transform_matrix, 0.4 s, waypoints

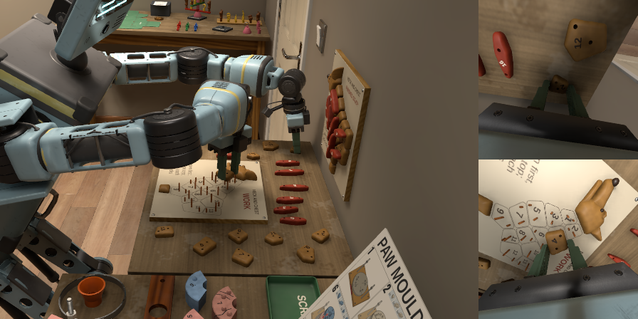R 511 -27 65, -1 0 -100, 72 70 0, 36. L 731 231 19, 18 -1 -98, 7 100 0, 34. Camera 465 -1131 695, 6 88 -47, 100 -4 6
right matrix: -0.698 0.716 -0.010 0.511 0.716 0.698 0.005 -0.027 0.010 -0.004 -1.000 0.065; gripper: 0.036
left matrix: -0.982 0.066 0.175 0.731 0.065 0.998 -0.010 0.231 -0.176 0.001 -0.984 0.019; gripper: 0.034

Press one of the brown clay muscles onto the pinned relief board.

right matrix: -0.686 0.728 -0.002 0.513 0.728 0.686 0.001 -0.029 0.002 -0.001 -1.000 0.058; gripper: 0.000
left gripper: 0.025
